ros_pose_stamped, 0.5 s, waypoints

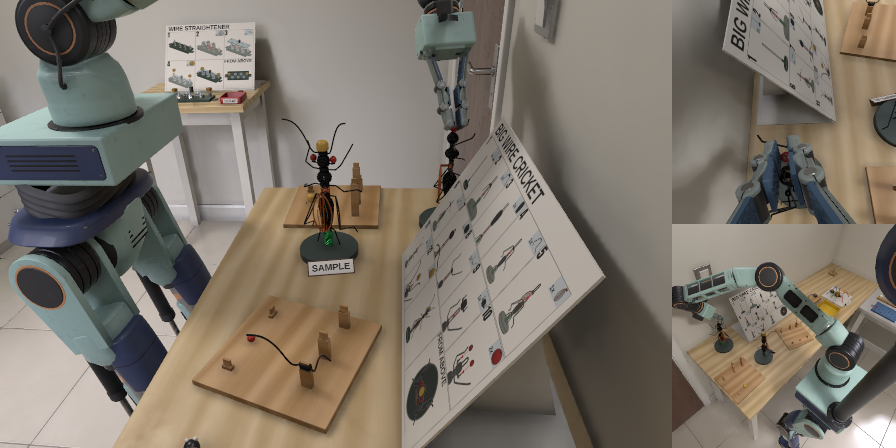R 635 121 232, 12 -55 -83, -97 -22 0, 11. Base. Camera 532 -727 489, -12 86 -49, 99 12 -5
pose: {position: {x: 0.6353, y: 0.1210, z: 0.2320}, orientation: {x: 0.748, y: -0.596, z: 0.228, w: 0.182}}
gripper: {position: 0.0107}
base: {forward: 0.0000, left: 0.0000, turn_left: 0.000}

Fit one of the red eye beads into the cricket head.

pose: {position: {x: 0.6354, y: 0.1211, z: 0.2229}, orientation: {x: 0.748, y: -0.596, z: 0.230, w: 0.181}}
gripper: {position: 0.0000}
